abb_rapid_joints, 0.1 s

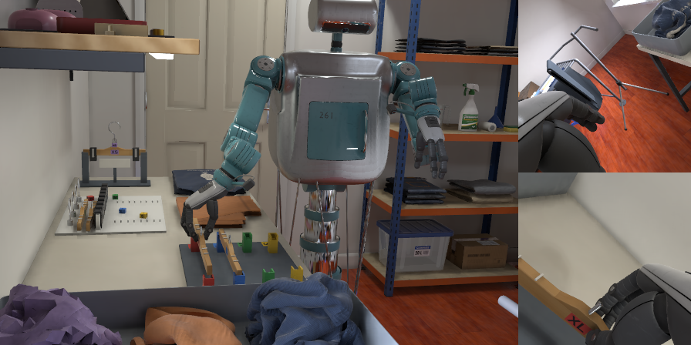R joints 47 20 -11 56 -14 -93 81, 559 -467 97, 0 0 -100, 5 -100 0, 8, tips 15 35 124, 24 57 125, 6 58 125. L joints 47 4 -25 103 6 -106 26, 545 118 266, 0 0 -100, -100 0 0, 96, tips 15 12 123, 21 -106 124, 4 -106 125. Torso joints 375. Base. Camera 1902 -546 548, -96 16 -21, 15 99 4
T_ROB_R: MoveAbsJ [46.8,20.3,-10.9,56.5,-14.2,-92.7,81.4], vmax, fine, tool0;
T_ROB_R: g_MoveTo 7.7;
T_ROB_R: Set_thumb [15.5,34.9,123.9];
T_ROB_R: Set_index [24.1,57.4,125.3];
T_ROB_R: Set_middle [6.4,57.8,125.0];
T_ROB_L: MoveAbsJ [47.2,4.2,-24.5,102.9,6.4,-106.3,25.9], vmax, fine, tool0;
T_ROB_L: g_MoveTo 96.0;
T_ROB_L: Set_thumb [15.1,12.0,123.1];
T_ROB_L: Set_index [21.2,-105.6,124.2];
T_ROB_L: Set_middle [4.1,-106.2,125.3];
Set_torso [374.8];
Set_base [0.0,0.0,0.0];

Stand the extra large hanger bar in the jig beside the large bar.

T_ROB_R: MoveAbsJ [46.4,20.3,-10.8,56.6,-14.3,-92.3,81.7], vmax, fine, tool0;
T_ROB_R: g_MoveTo 0.0;
T_ROB_R: Set_thumb [16.4,43.3,121.0];
T_ROB_R: Set_index [23.0,52.0,123.5];
T_ROB_R: Set_middle [6.1,53.4,123.2];
